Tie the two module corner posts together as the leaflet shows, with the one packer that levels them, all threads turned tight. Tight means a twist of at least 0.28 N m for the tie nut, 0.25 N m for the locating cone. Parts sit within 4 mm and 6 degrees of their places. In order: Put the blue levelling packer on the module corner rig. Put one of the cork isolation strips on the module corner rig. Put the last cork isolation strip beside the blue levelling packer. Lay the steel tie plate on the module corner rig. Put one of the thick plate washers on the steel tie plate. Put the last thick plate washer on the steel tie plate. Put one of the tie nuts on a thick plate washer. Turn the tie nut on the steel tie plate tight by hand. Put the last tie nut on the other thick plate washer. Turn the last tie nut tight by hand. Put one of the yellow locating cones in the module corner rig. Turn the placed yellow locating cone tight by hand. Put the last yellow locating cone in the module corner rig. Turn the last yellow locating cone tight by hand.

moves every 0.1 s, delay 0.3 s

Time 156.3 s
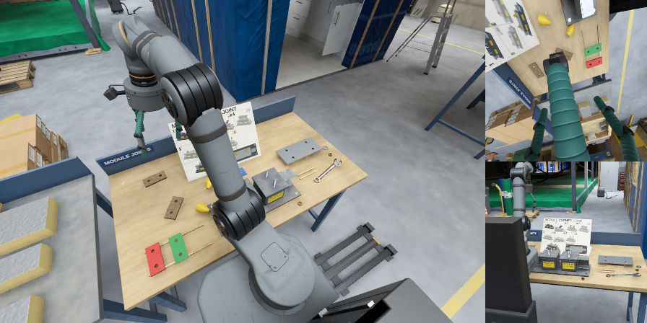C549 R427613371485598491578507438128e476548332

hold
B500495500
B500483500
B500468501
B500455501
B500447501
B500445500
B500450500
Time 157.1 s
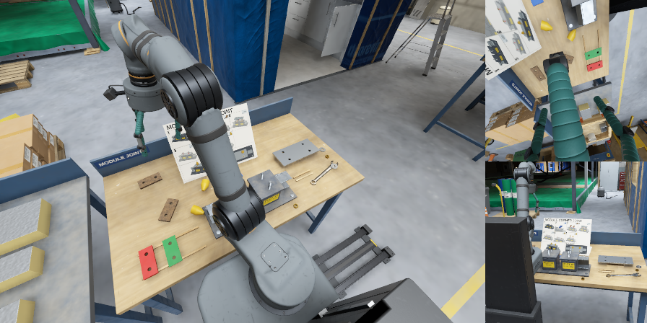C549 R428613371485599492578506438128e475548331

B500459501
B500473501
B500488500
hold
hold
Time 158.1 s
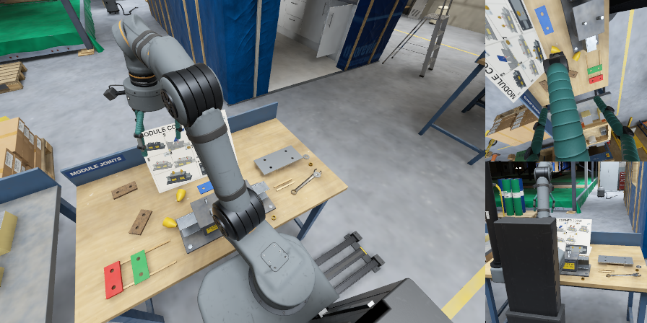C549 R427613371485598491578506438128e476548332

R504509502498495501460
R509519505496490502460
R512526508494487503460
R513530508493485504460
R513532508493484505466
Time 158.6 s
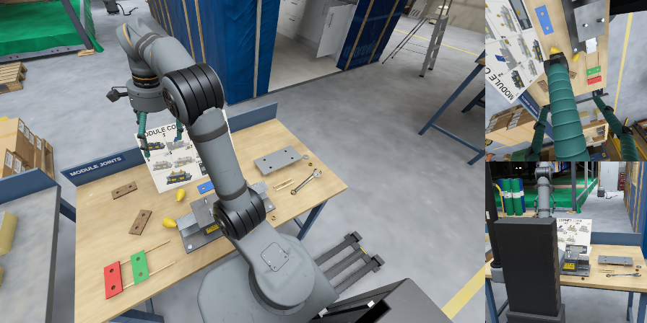C549 R429617372484598487582506443120e477549335

R514531508494485507500
R514531508494486509500
R514532508495486510500
R514532509495486511500
R514532509496487512500
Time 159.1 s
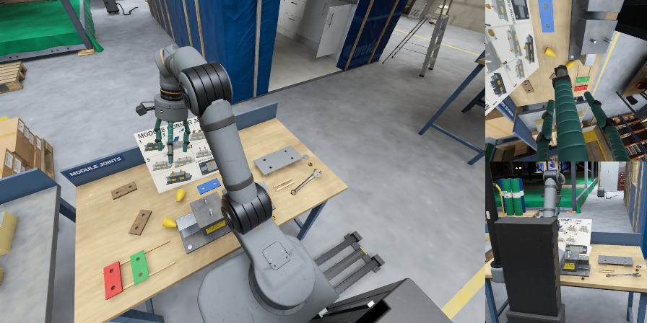C549 R436634376479593470594511468078e482554348

R514532509497489513500
R514532509498490513500
R514532509499490514500
R513532509500490516500
R513532509501492516500
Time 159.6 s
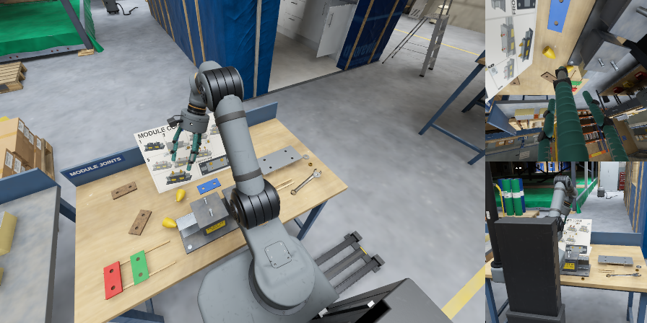C549 R443650380469585458595529488078e487561360

R514532509501493516500
R513532509503493517500
R512532510504495517500
R512532510505496516500
R513532510507497516500
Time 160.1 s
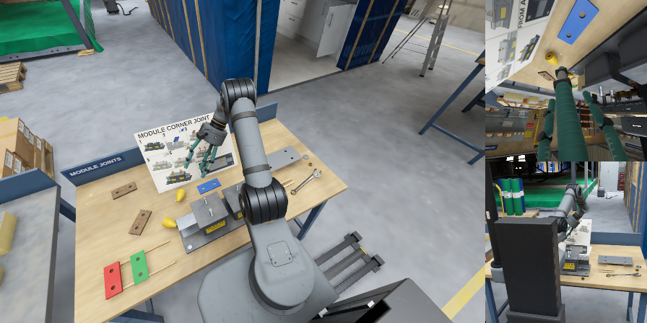C549 R451670385450572451580559505078e499578378

R513532509508498516500
R512531508508498516500
R509527508508499513500
R507524507507500510500
R504519504506500507500
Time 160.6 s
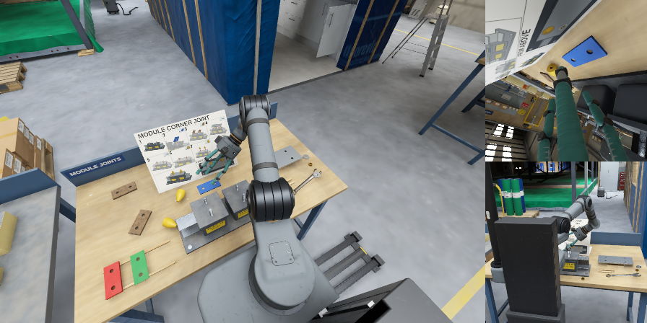C549 R458688390433558455557580518078e511598387

R502514502504501505500
R501508501
hold
hold
hold
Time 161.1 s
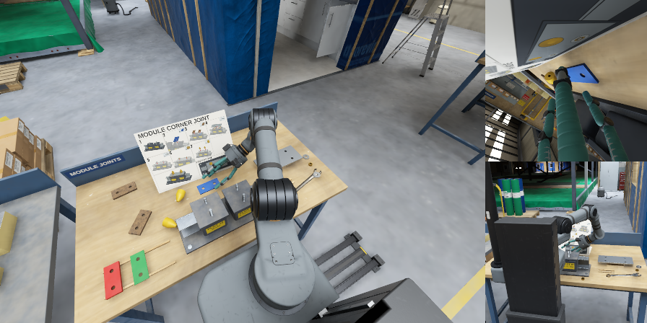C549 R460697392425553460547585525078e517608389

hold
hold
R500502500
R500504501
R501505501
R501505501
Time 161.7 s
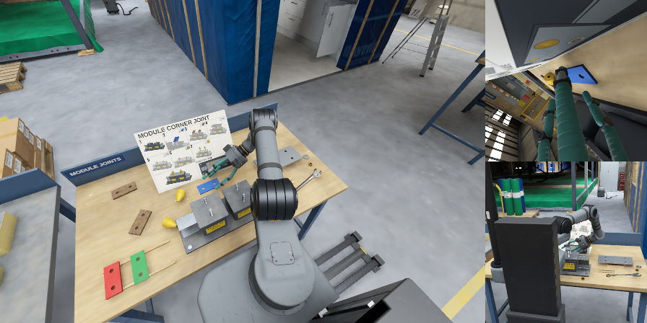C549 R460697392425553460547585525078e517608389

R501505501
R500504500
R500504500
R500505500
R500505500
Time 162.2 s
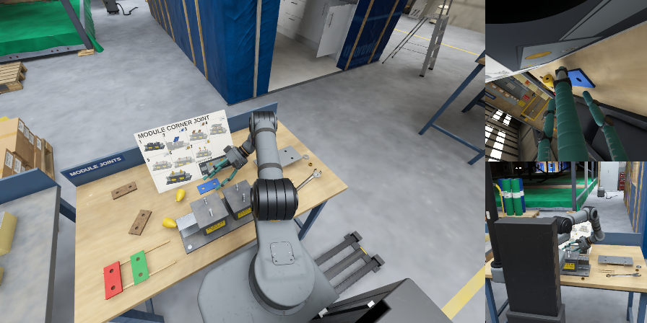C549 R460700393425553460547585525078e517611389

R500500500
hold
hold
hold
hold
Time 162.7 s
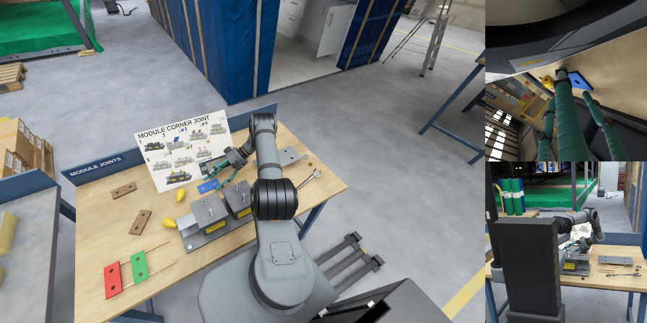C549 R460701393425553460547585525078e517612389

hold
R499502500500500501469
R500503500
hold
R498503501
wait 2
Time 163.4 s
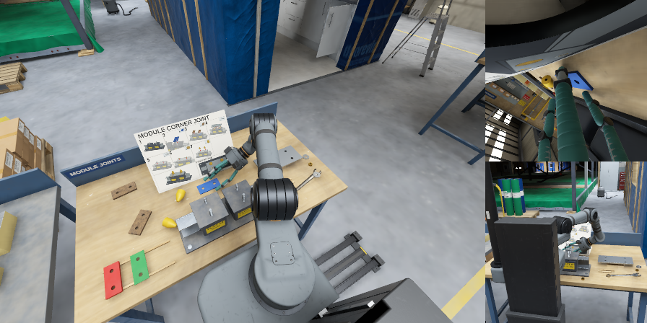C549 R461701393425552460546585524074e517613389

hold
hold
hold
R500489500
R500478500
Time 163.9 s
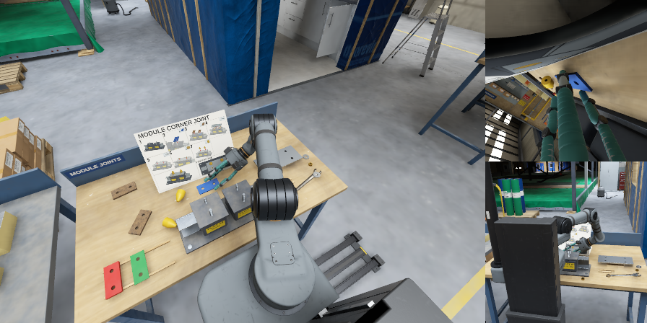C549 R460702393425552460546585525060e517613389

R500470500
R500469499
R500473499
R500478499
R500488499
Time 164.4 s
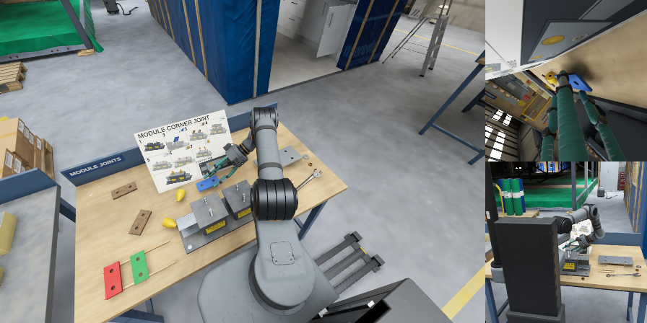C549 R460694393425553461547585525060e517605389

R500496500
hold
hold
hold
B500503500
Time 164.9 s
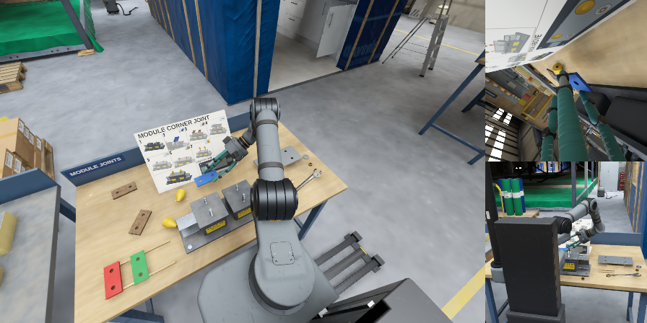C549 R460684392425553460546585525060e517597387

B500513500
B500527500
B500541501
B500551501
B500557501
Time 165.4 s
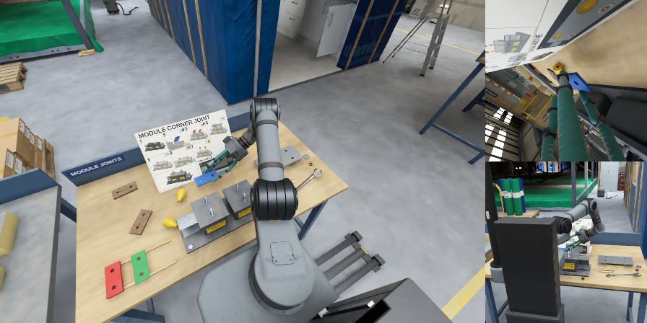C549 R460684392425552460546585525060e516597387

B500559500
R500500500 B501558500
B501554500
B500546501
B500534501
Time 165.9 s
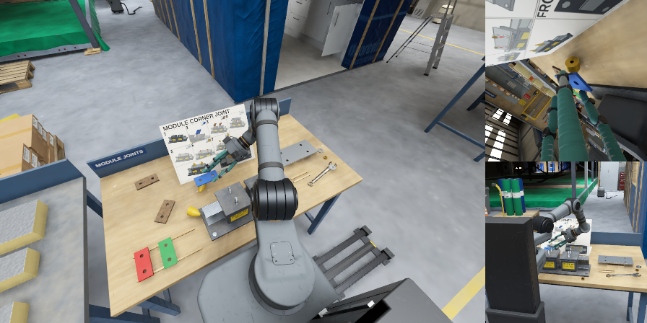C549 R460684392425553460546585525060e517597387

R502500501500500500500 B500521500
hold
hold
hold
R501499500
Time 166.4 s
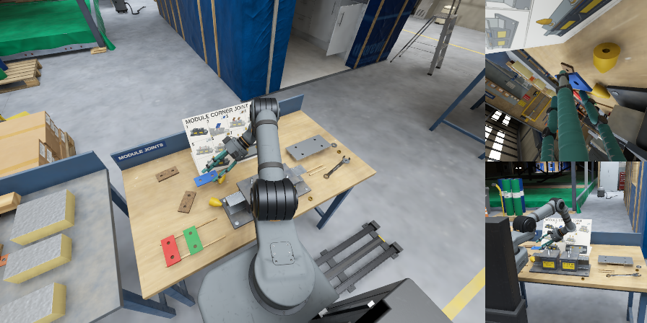C549 R461684393425553460547585525060e518597388

hold
hold
hold
hold
hold
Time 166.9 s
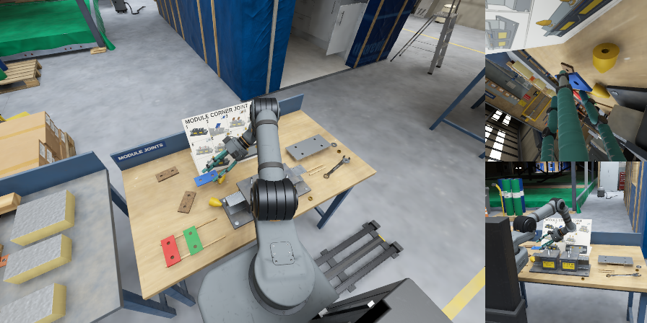C549 R460684393425553460547585525060e517597387

hold
hold
hold
R507492499500505500500
R515483498500511500500
R524478496500515501500
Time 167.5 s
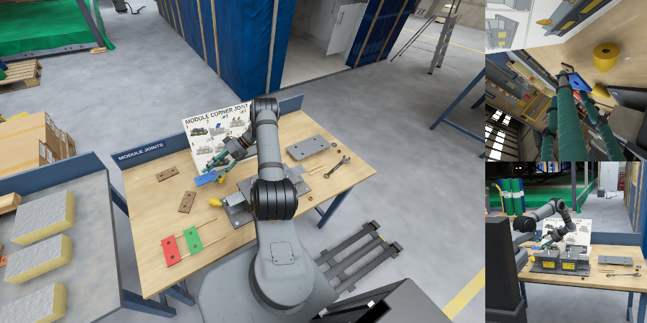C549 R460684393425553460547585525060e517597387

R528476495500516501500
R530477495500516501500
R530478495499516501500
R530479495499517501500
R531480495499517501500
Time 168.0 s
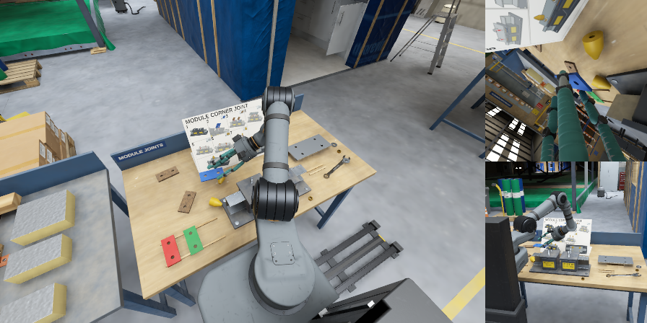C549 R469676392418553478550585515060e527583382

R532481495499517501500
R533482495500516500500
R533483495500516500500
R533483495500517501500
R534484496499517501500
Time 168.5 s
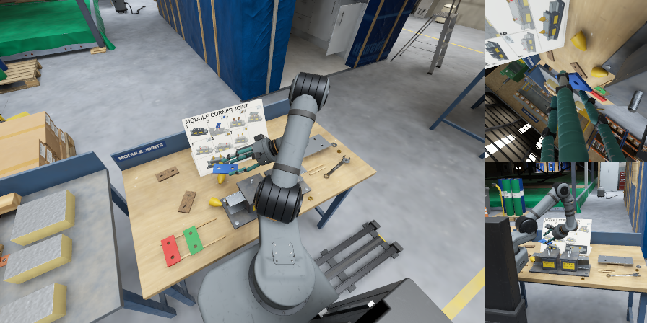C549 R489663389415552509552585496060e547566366

R535485496499517500500
R534487495500517500500e512486466
R535488495500517500500e508490466
R535490495499516500500e507491469
R536492495499516500500e503493470
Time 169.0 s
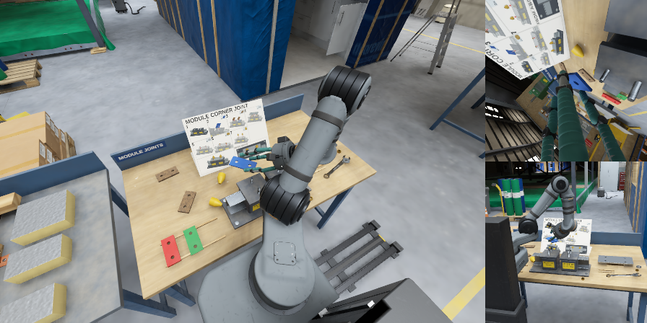C549 R506655387422552534548585481060e556558352

R538494496499517501500e502496472
R537497495499517500500e505497475
R537503495499517500500e507502479
R537508495499517500500e508507481
R529514496499515499500e506511485
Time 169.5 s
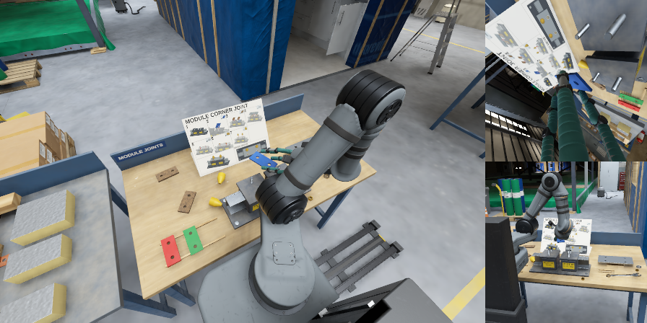C549 R528649383439552560537585464060e560553331

R521517498499512499500
R512516499499509500500
R506513499499506500500
R502508499
hold
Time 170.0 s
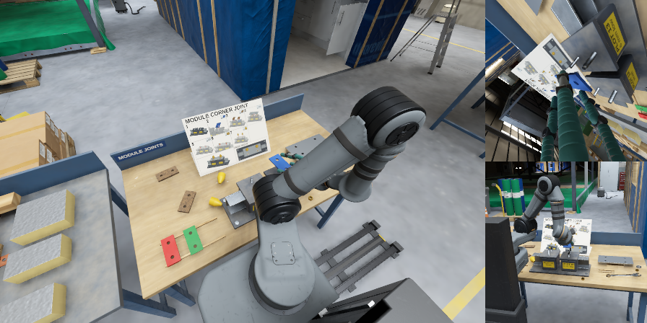C549 R544655381458552574526585455060e566558324

hold
hold
hold
hold
hold
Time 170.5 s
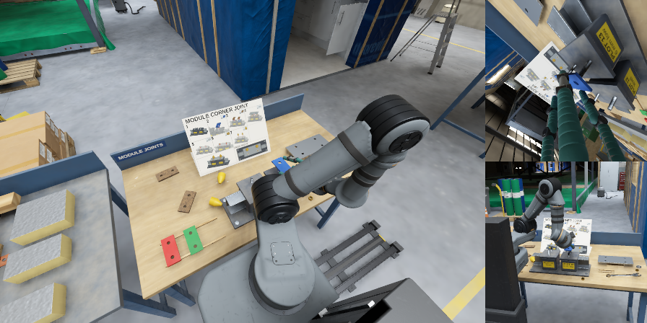C549 R545658381460553575525585453060e567560324

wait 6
R501500500500501500500
R501502501
R501503502
R501504501
R501505500
R501505500
R500505500
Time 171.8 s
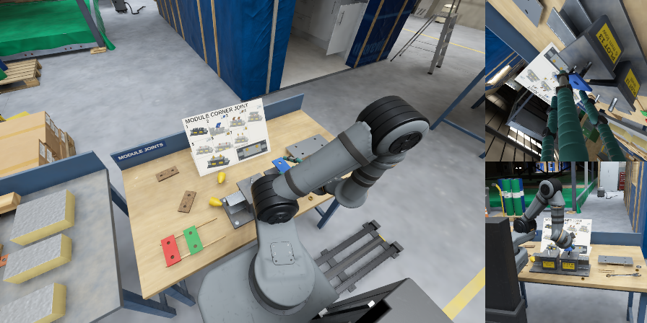C549 R545659381461553575524585453060e567560324

R500505500
R500505500
R500505500
R500505500
R500506500
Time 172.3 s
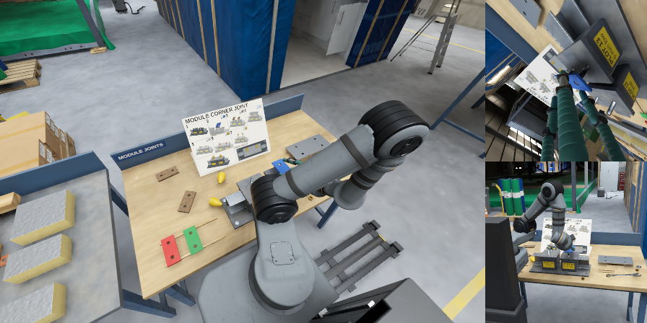C549 R546662381461553575524585453060e570563324

R500506500
R500505500
R500505500
R500505500
R500505500
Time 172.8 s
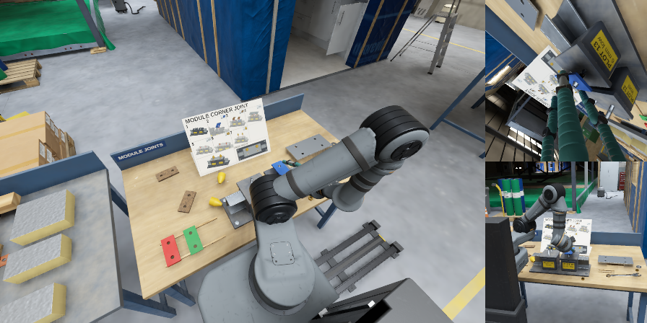C549 R545665381461553575524585453060e572566325

R500505500
R500506500
R500505500
R500505500
R500505500
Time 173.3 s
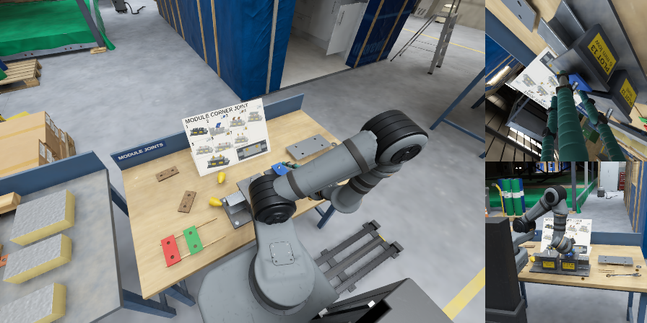C549 R546668381461553575524585453060e574569325

R500505500
R500505500
R500505500
R501505500
R500505500
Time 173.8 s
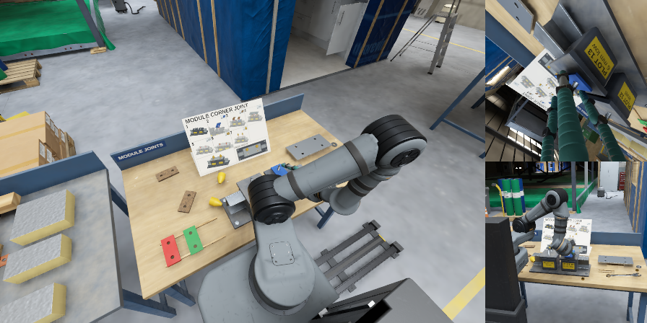C549 R545671381461553575524585453060e575572325

R500503500e476506494
R500500500500500500500
hold
hold
hold
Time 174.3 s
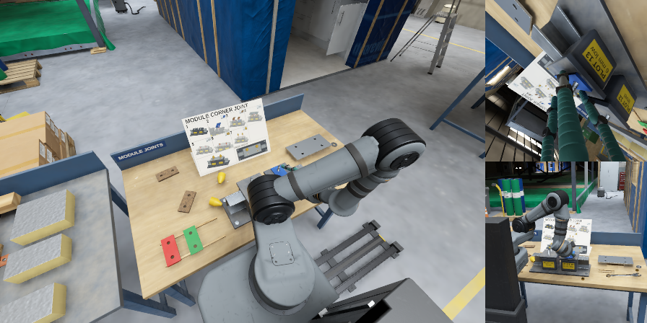C549 R546673381461553576524585453060e576574325

hold
hold
hold
R500500500500500500514
hold
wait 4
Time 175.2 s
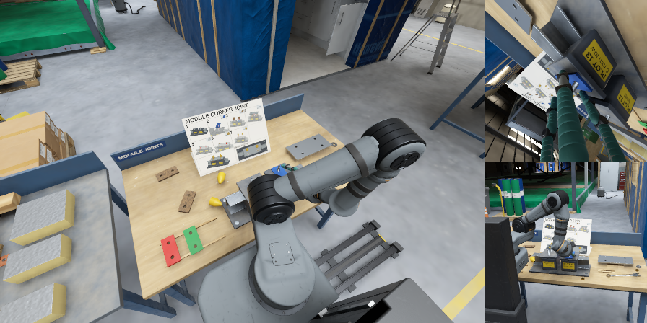C549 R546672381461552576524585453065e576574325

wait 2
R500488499500500500504e487487498
R500475499e474475494
R499467500e465470495
R499466501e462471495
R500470501e466477495
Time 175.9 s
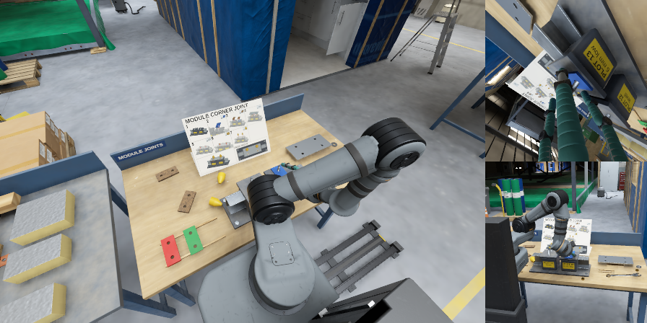C549 R545668381461552576524585453076e570568324

R500476500e474483495
R500486500
R500495501
hold
hold
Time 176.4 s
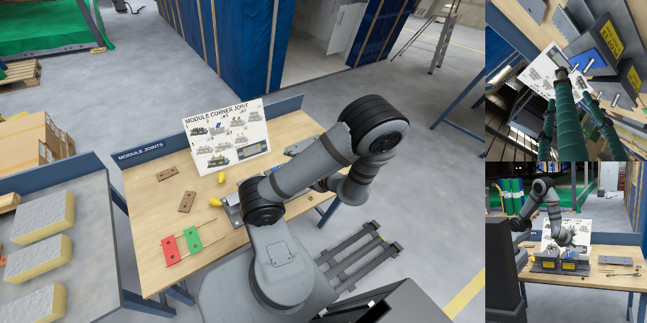C549 R546654381461553575524585453078e556558322

hold
B500505500
B500514500
B500525500
B500534500
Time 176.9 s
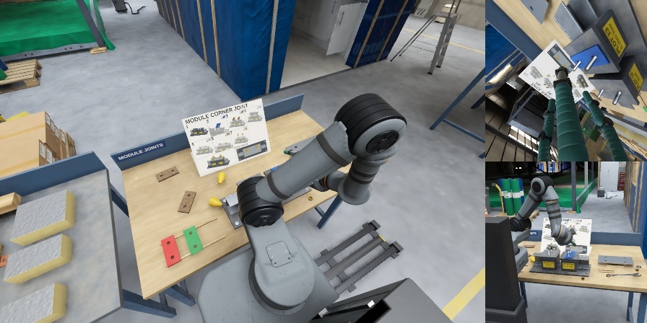C549 R545653381461552576524585453078e555558322

B500543500
B501550500
B501556500
B500561499
B500565499
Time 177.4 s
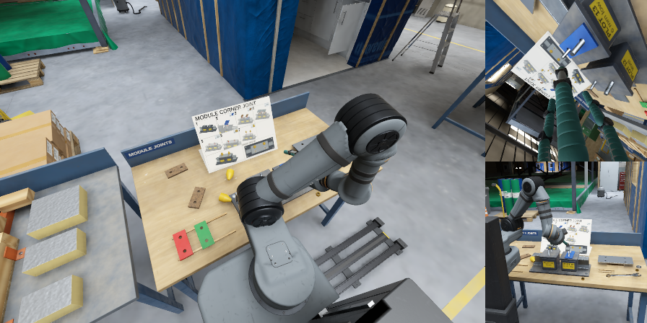C549 R545653381460552576524585453078e555558322

B500567500
B501567500
B501566500
B500564500
B500559500
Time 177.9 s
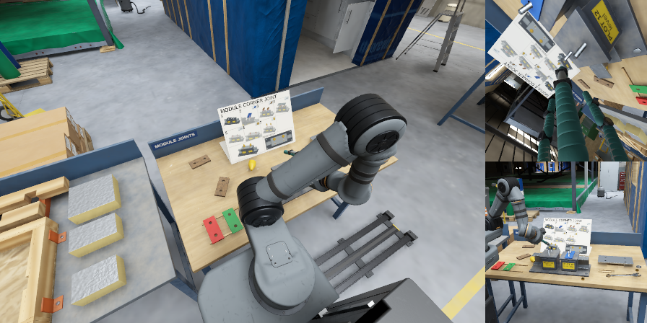C549 R546653381461552576524585454078e555558322

B500554500
B500548500
B501540499
B501531499
B499522500
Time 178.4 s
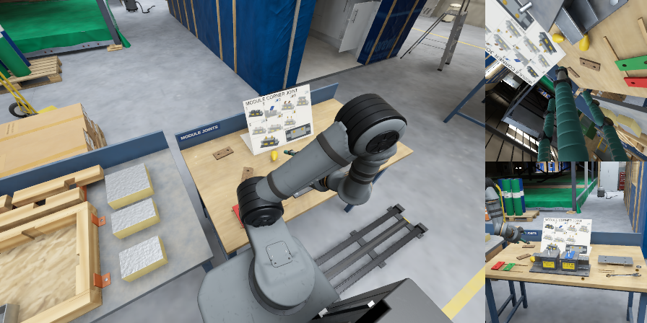C549 R546653381461552576524585454078e556558322

B499512500
hold
hold
R494507509503503503500e502511501 B500500500
R486514516506507507500e506524504
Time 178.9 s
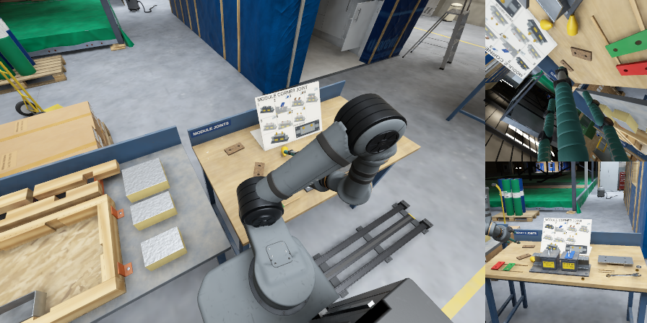C549 R546653382461552576524585454078e556558323

R478520522507511509500
R476525527507514510500
R475529530504516509500
R474532529501517507500e478539531
R473536528497518504500
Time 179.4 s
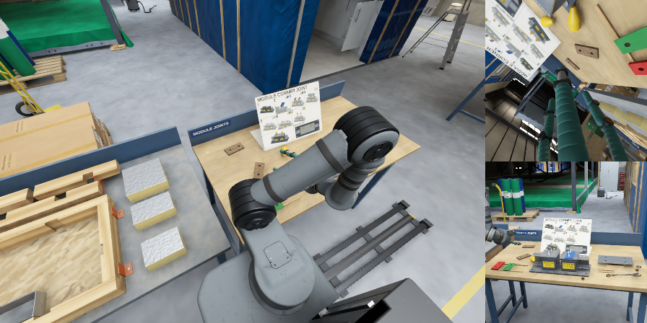C549 R539660389465541584509591459078e559573327

R475538527494518500500
R479540524491517496500
R482538520490516494500
R486533514491513492500
R491528509492510492500
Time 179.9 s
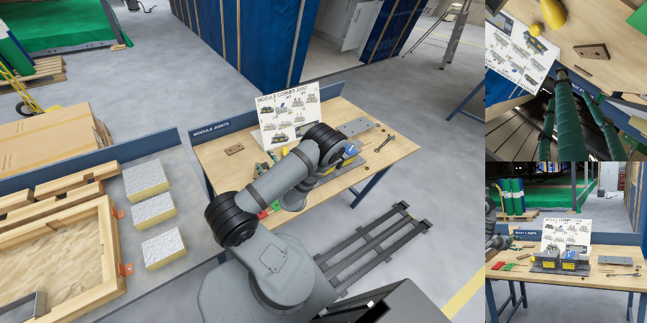C549 R527677404486539591489591459078e546589343

R496522505494507493500
R499517501495505495500
R500509500
R500502500499501499500
hold
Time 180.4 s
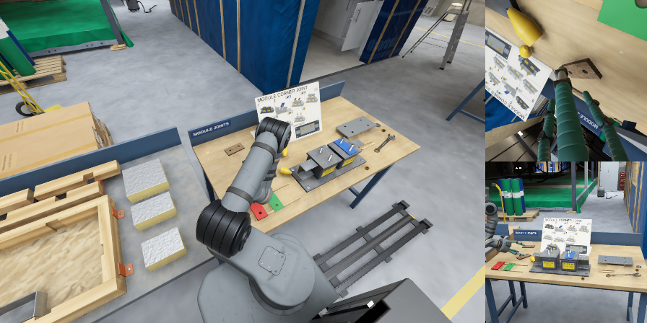C549 R520695411511553584491585448078e518599362

hold
R500501499
R500503499
R499504499
R499505499
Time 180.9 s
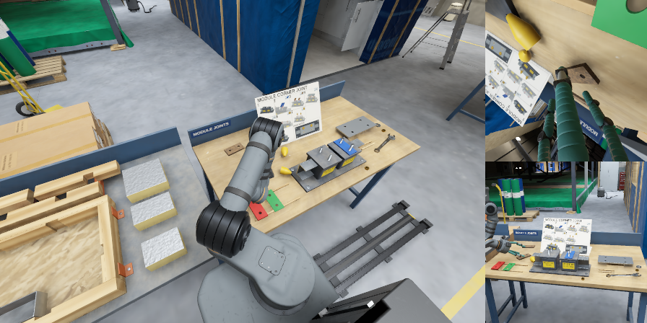C549 R520697411513554583491584447078e517599363

R499505498500501500500
R500505498
R500505499
R500505500
R500505500
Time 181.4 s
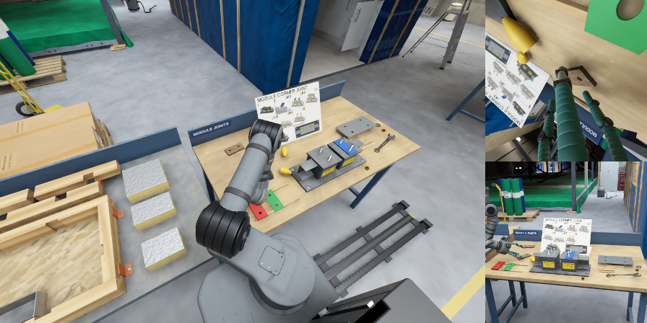C549 R520699410514554583491584447078e516602363

R500505500
R500504500
R500504500
R500500500
hold
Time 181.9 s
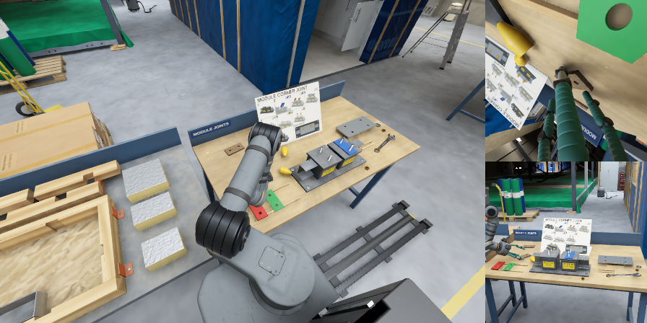C549 R520702410514554583491584447078e516604363

hold
hold
hold
hold
R500502500500500500469
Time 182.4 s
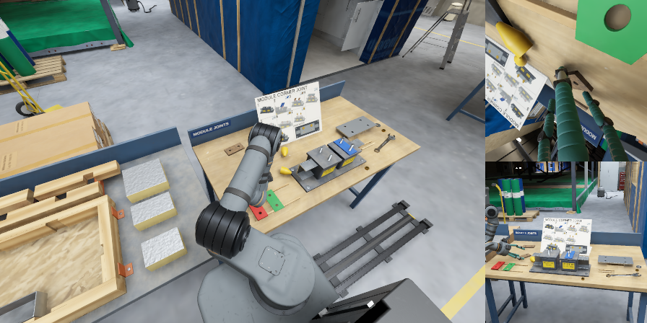C549 R520702410514554583491584447078e516604363

R500503500
hold
R500503501
hold
hold
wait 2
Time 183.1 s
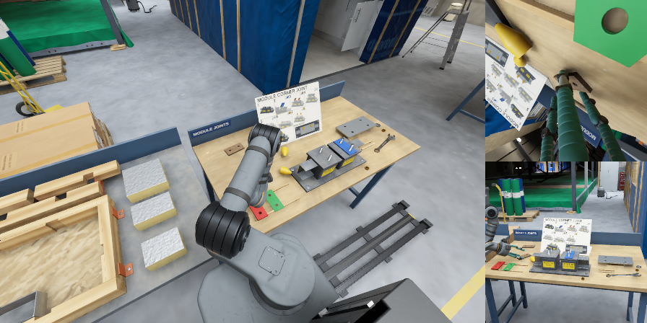C549 R520702410514554583491584447062e516605363

hold
hold
hold
R504487500499498504500
R510472500499496508500
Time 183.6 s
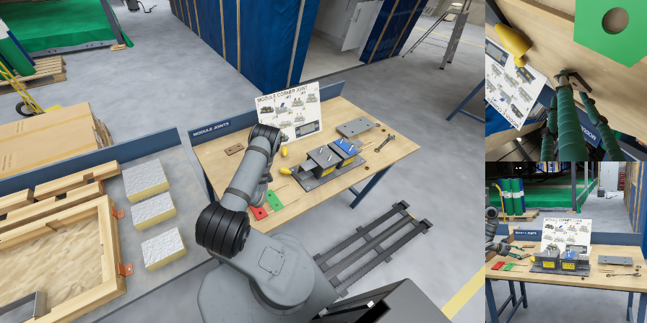C549 R520702410514554583491584447060e516605363

R523464501499493510500
R533464501499490511500
R540465501498489509500
R543468500498489506500
R545470499499490503500
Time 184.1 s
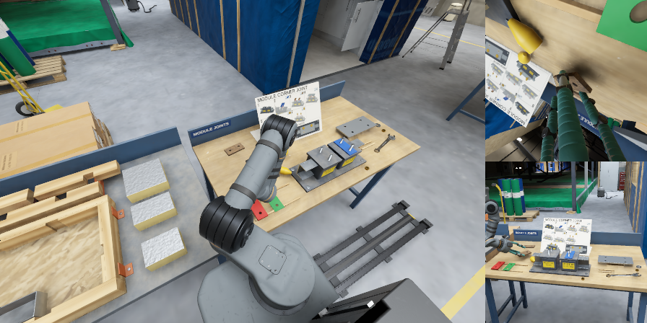C549 R525693410505556583486582445060e529593360

R546471500501490500500
R548473500502491497500
R549474500503492496500
R549475501505492495500
R549476501506491494500
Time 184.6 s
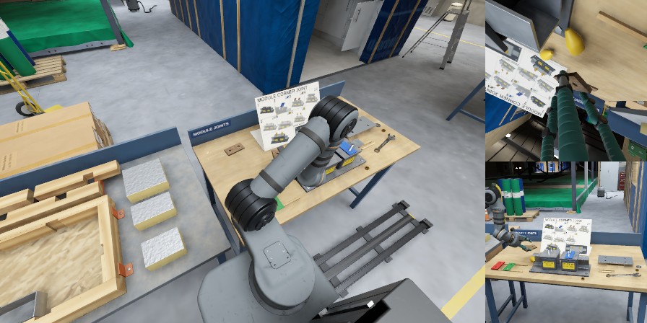C549 R547676410484558580490579440060e555573348

R549477501506491495500
R549478501506490496500
R549481502505489496500
R548484501504489496500
R544491500502491497500
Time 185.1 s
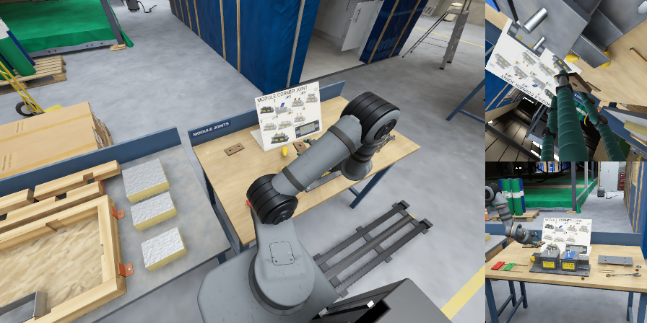C549 R577661410474554580509584447060e573568339

R536498500501492498500
R523506501500494498500
R511512501500497499500
R503509500500499499500
R500503500
